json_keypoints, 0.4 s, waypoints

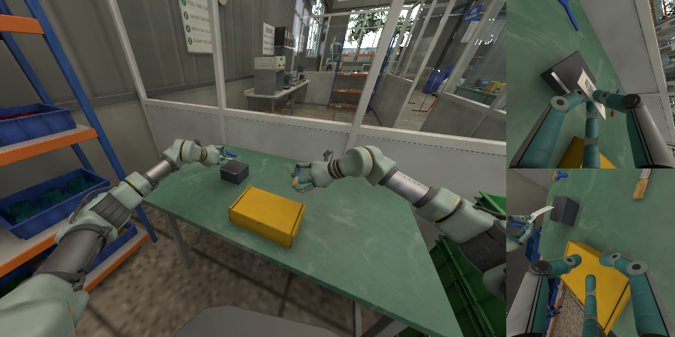R 655 -51 171, 40 62 -67, -36 -56 -74, 32, tips 0 -24 146, 21 12 147, -21 12 146. L 775 287 167, 80 -28 -53, 50 -17 85, 0, tips 0 12 145, 6 -1 146, -5 0 146. Base. Camera 115 18 561, 83 16 -54, 19 -98 0
{"right": {"points": [606.6, -125.6, 251.1, 664.7, -36.2, 190.1, 645.8, -65.4, 151.5], "thumb": [0.0, -24.3, 146.5], "index": [20.6, 11.9, 146.8], "middle": [-20.7, 12.0, 146.2]}, "left": {"points": [679.2, 320.4, 231.1, 780.2, 285.3, 175.8, 770.1, 288.8, 158.8], "thumb": [0.0, 12.0, 144.9], "index": [5.9, -0.6, 146.0], "middle": [-4.9, -0.3, 146.3]}, "base": [0.0, 0.0, 0.000]}

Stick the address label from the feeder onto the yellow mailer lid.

{"right": {"points": [606.8, -125.5, 251.0, 665.0, -36.0, 190.2, 645.8, -65.6, 151.1], "thumb": [0.0, -24.0, 146.1], "index": [21.2, 12.5, 146.3], "middle": [-21.1, 12.1, 146.3]}, "left": {"points": [635.2, 234.3, 271.8, 730.4, 187.8, 213.8, 716.8, 194.2, 192.3], "thumb": [0.0, 0.8, 138.9], "index": [-13.1, 7.5, 132.9], "middle": [15.2, 8.9, 132.3]}, "base": [0.0, -0.1, 0.000]}
